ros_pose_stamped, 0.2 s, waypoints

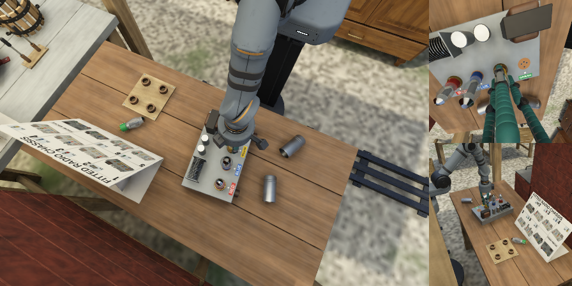R 535 54 96, 1 0 -100, -81 -59 -1, 30. Base. Camera 743 122 820, -24 -17 -95, -46 89 -4
pose: {position: {x: 0.5350, y: 0.0535, z: 0.0962}, orientation: {x: -0.892, y: 0.453, z: -0.004, w: 0.001}}
gripper: {position: 0.0303}
base: {forward: 0.0000, left: 0.0000, turn_left: 0.000}

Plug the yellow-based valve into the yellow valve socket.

pose: {position: {x: 0.5350, y: 0.0535, z: 0.0912}, orientation: {x: -0.891, y: 0.454, z: -0.006, w: 0.002}}
gripper: {position: 0.0191}
